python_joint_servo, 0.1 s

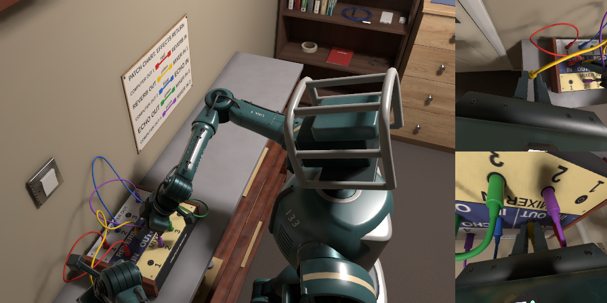R joints 94 29 -103 108 54 -66 75, 525 -46 97, 57 15 -81, -25 97 0, 13. L joints 105 57 -95 107 87 -62 23, 539 201 220, 50 -29 -82, -50 -87 0, 13. Torso joints 376. Base. Camera 195 617 1078, 8 -72 -69, -99 -11 -1
right.servo_j([1.640, 0.501, -1.799, 1.880, 0.950, -1.145, 1.316])
right.gripper.move(0.013)
left.servo_j([1.840, 0.992, -1.658, 1.868, 1.521, -1.086, 0.400])
left.gripper.move(0.013)
torso.move(0.376)
base.move(0.000, 0.000, 0.000)

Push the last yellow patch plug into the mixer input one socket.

right.servo_j([1.628, 0.489, -1.833, 1.862, 0.946, -1.116, 1.326])
right.gripper.move(0.000)
left.servo_j([1.837, 0.991, -1.659, 1.864, 1.521, -1.083, 0.397])
left.gripper.move(0.000)
